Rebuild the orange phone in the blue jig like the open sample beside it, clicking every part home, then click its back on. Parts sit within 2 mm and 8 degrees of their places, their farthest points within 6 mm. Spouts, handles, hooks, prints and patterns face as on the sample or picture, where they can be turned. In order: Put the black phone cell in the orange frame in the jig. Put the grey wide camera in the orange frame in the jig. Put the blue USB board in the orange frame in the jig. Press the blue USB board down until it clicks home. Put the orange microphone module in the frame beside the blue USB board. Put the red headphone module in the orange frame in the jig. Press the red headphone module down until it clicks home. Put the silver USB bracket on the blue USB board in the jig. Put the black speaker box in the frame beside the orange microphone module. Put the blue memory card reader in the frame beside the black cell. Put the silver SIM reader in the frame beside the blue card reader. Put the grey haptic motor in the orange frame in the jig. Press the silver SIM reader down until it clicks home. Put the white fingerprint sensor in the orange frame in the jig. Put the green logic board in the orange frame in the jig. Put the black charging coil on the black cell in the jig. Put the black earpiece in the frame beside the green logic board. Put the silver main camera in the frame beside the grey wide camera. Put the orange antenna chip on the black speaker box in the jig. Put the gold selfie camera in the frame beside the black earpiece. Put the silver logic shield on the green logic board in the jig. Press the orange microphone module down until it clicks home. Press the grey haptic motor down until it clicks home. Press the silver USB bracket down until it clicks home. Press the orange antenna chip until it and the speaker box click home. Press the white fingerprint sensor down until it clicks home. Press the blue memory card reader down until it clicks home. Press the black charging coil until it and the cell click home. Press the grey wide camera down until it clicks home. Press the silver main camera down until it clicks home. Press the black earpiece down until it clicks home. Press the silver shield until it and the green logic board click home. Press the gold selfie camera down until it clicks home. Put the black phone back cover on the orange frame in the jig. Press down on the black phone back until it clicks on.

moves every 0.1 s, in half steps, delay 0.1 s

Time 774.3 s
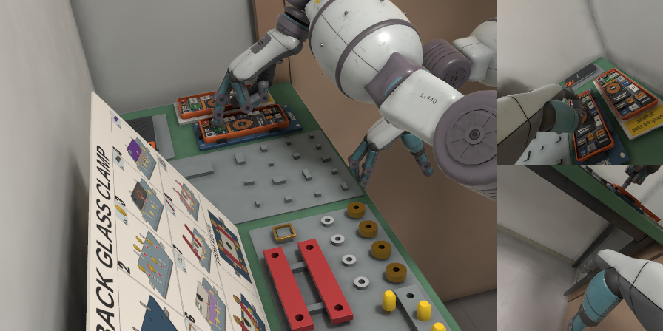C532 R561681514509600502401509496119t521486652i530630654m506630654e689617555 L495630499500600500596500528000t545404617i540364649m507450580e568598403

L499502494500508500500
L499500492500510500500
L501500494500508500500
L500500498
L500494502
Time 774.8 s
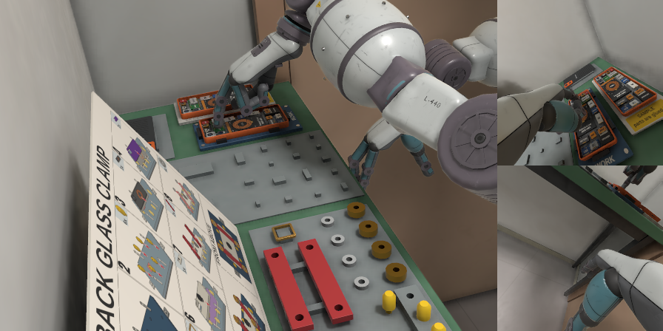C532 R561681514509600502401509496119t521486652i530630654m506630654e689617555 L495630498500600500597500522000t545404617i540364649m507450581e568598400

L497486504
L496484514e489490508
L495490521
L497496524
L499504520
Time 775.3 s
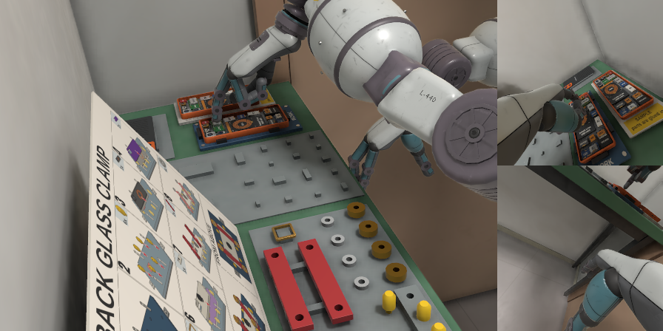C532 R561681514509600502401509496119t521486652i530630654m506630654e689617555 L494628500500600500598500522000t545404617i540364649m507450580e566596402

L499510510
L501516504
L510530499
L516540500
L522552499i500502501
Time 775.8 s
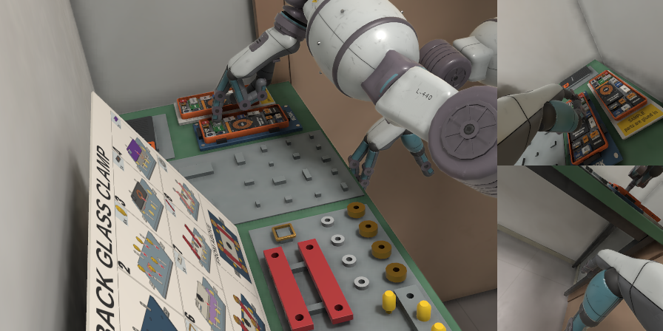C532 R561681514509600502401509496119t521486652i530630654m506630654e689617555 L494631503500600500598500522000t545404617i540362649m507450581e567597404

L522560499e519518493
L515556496i500510504
L503540496i499515507
L486510496i499520510
L474482496i498522511
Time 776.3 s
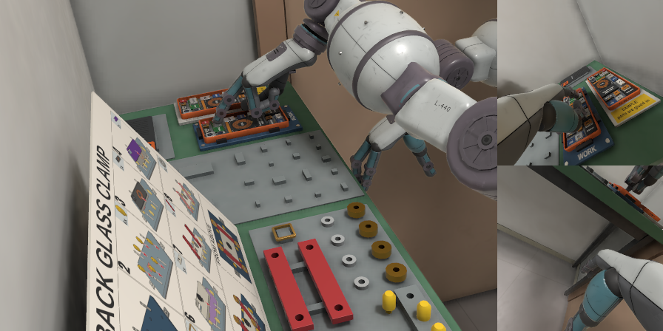C532 R562681513509600502401509496119t521486652i530630654m506630654e689617555 L498635503491600501597509522000t545404617i542348641m507450580e571600402

L472468498i498522510
L480464499
L492466499i499512504e478480509
L496470499i500505501e483482504
L500484500i501495498
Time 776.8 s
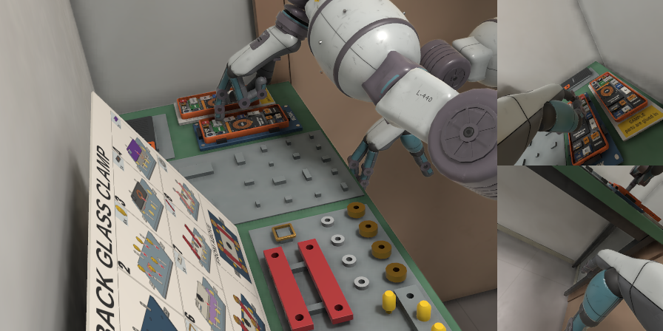C532 R561681514509600502401509496119t521486652i530630654m506630654e689617555 L494628503498600500598502522000t545404617i539371653m507450580e566597404

Li501491497
hold
hold
hold
L488506486500516500500
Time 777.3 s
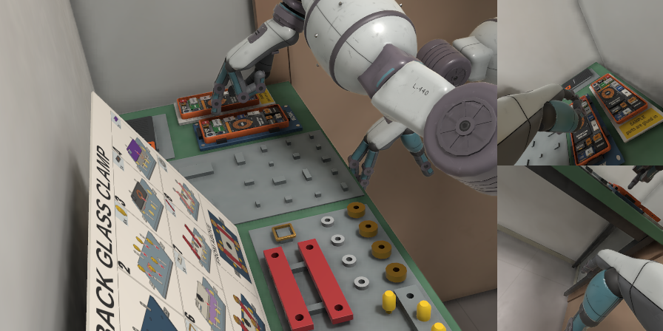C532 R561681514509600502401509496119t521486652i530630654m506630654e689617555 L494626503500600500598500522000t545404617i540365650m507450580e565596404

L474512472500532500500
L469516465500534500500
L475514474502526500500
L488512486502516500500
L497512495
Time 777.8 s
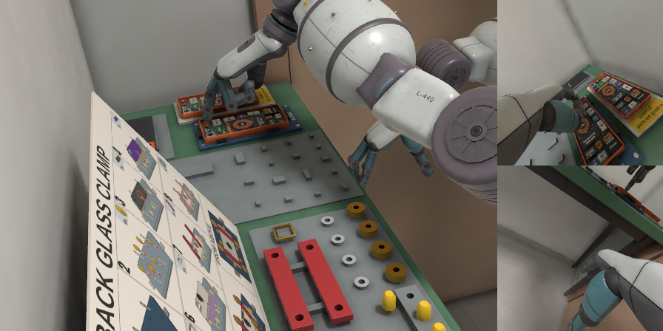C532 R561681513509600502401509496119t521486652i530630654m506630654e689617555 L489628498500600500600500502000t545404617i540365650m507450580e565593395

L504512501
L504512503500496500500
L504508511500482500500e498508526
L505508523500468500500
L506508525500466500500i499500500
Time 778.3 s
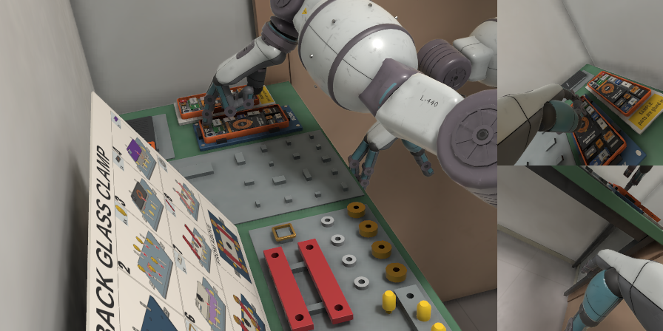C532 R561681514509600502401509496119t521486652i530630654m506630654e689617555 L489631498500600500600500504000t545404617i541364650m507450580e566594395

L505508519498474498500i499500500
L509520509498486498500i499501500
L512530502
L510532497
L503522496
